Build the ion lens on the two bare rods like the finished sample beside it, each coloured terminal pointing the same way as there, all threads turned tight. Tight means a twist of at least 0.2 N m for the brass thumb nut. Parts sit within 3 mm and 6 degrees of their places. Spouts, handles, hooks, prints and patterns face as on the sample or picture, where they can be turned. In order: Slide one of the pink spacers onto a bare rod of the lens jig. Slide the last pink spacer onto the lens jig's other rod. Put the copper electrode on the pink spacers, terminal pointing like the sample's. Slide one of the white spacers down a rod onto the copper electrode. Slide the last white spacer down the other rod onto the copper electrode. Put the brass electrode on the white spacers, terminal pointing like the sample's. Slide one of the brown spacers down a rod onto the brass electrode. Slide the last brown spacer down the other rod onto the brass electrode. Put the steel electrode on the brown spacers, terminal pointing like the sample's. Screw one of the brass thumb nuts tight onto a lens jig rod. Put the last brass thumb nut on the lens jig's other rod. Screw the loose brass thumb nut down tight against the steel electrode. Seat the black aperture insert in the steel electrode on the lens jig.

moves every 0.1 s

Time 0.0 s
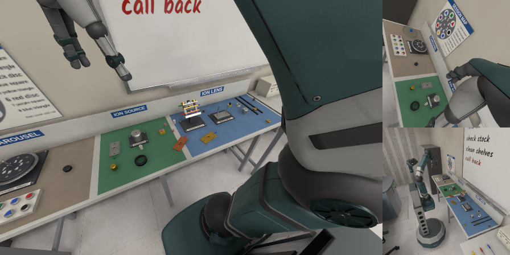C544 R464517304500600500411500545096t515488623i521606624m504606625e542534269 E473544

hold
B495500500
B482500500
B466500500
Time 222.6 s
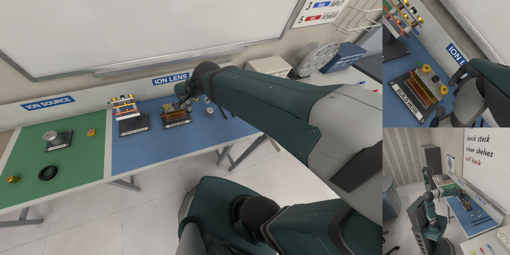C558 R492601341498600503448497585029t516516607i516577608m506544572e555528243 E523558

R530494476500504500500m500500502
R521495484499503500500
R512498492
hold
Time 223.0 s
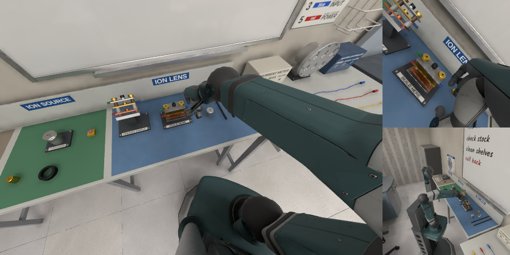C558 R502598333498600502452497588029t516516607i516577608m506544574e561529233 E523558

hold
hold
R500500500500500500500
hold
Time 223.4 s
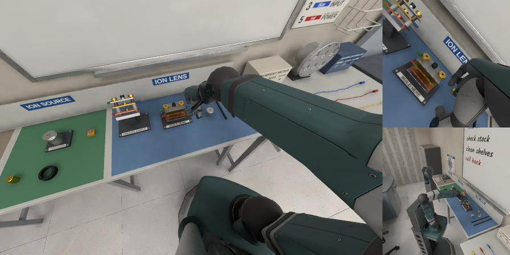C558 R502599333499600502452497588029t516516607i516577608m506544574e561529233 E523558

hold
hold
hold
hold
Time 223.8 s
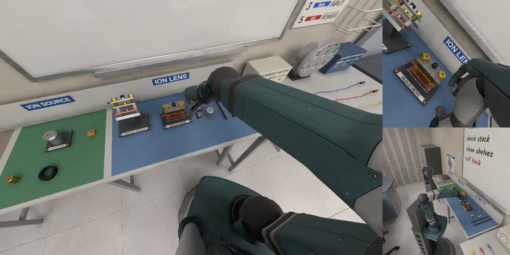C558 R502599333499600502452497588029t516516607i516577608m506544574e561529233 E523558

done
